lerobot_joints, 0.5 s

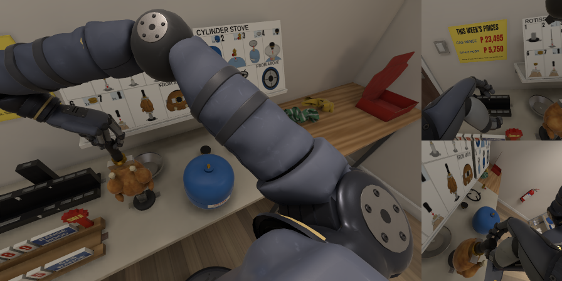R joints 117 -6 -120 60 123 -115 169, 527 -36 345, 0 0 -100, -42 -91 0, 20, tips 13 30 123, 24 66 125, 4 64 124, -10 43 56, -22 42 51. L joints 55 71 -44 123 64 -52 65, 541 221 340, 21 -53 -82, -98 -9 -19, 53, tips 15 -13 124, 23 -81 125, 6 -81 125, -10 -41 66, -21 -39 60. Torso joints 709. Base. Head -40 45. Camera 114 -53 663, 54 -46 -71, -64 -77 0
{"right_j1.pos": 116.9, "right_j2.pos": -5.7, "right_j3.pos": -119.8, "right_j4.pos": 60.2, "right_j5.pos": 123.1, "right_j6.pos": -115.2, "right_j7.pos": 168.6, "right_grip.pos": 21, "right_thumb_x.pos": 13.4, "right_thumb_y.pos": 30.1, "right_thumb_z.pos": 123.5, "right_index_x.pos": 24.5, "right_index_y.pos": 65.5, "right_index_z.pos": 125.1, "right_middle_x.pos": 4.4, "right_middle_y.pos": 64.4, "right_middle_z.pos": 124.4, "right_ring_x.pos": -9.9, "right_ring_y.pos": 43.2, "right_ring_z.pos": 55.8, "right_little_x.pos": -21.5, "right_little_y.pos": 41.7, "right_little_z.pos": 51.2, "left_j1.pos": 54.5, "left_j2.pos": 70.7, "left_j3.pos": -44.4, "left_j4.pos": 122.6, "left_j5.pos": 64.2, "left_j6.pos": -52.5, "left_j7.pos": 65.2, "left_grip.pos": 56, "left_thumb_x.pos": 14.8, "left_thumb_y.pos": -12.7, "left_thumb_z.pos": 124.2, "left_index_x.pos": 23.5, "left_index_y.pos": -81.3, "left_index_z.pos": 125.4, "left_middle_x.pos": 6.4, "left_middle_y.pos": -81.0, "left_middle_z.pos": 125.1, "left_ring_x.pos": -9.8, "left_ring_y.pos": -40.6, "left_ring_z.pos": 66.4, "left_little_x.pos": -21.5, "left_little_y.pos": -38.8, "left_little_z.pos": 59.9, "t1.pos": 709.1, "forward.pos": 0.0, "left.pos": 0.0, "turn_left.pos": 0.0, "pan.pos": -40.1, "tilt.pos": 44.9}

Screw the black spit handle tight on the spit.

{"right_j1.pos": 117.1, "right_j2.pos": -7.0, "right_j3.pos": -122.8, "right_j4.pos": 56.9, "right_j5.pos": 128.3, "right_j6.pos": -115.4, "right_j7.pos": 172.6, "right_grip.pos": 5, "right_thumb_x.pos": 20.9, "right_thumb_y.pos": 70.2, "right_thumb_z.pos": 102.9, "right_index_x.pos": 20.6, "right_index_y.pos": 42.7, "right_index_z.pos": 115.6, "right_middle_x.pos": 4.9, "right_middle_y.pos": 45.1, "right_middle_z.pos": 115.2, "right_ring_x.pos": -10.2, "right_ring_y.pos": 42.7, "right_ring_z.pos": 56.0, "right_little_x.pos": -21.1, "right_little_y.pos": 41.6, "right_little_z.pos": 51.3, "left_j1.pos": 54.5, "left_j2.pos": 70.7, "left_j3.pos": -44.4, "left_j4.pos": 122.6, "left_j5.pos": 64.3, "left_j6.pos": -52.3, "left_j7.pos": 65.1, "left_grip.pos": 56, "left_thumb_x.pos": 14.8, "left_thumb_y.pos": -12.5, "left_thumb_z.pos": 124.2, "left_index_x.pos": 23.3, "left_index_y.pos": -81.3, "left_index_z.pos": 125.4, "left_middle_x.pos": 6.3, "left_middle_y.pos": -81.2, "left_middle_z.pos": 125.1, "left_ring_x.pos": -9.9, "left_ring_y.pos": -40.7, "left_ring_z.pos": 66.5, "left_little_x.pos": -21.2, "left_little_y.pos": -39.3, "left_little_z.pos": 59.3, "t1.pos": 708.8, "forward.pos": -0.1, "left.pos": 0.0, "turn_left.pos": 0.0, "pan.pos": -39.9, "tilt.pos": 44.9}
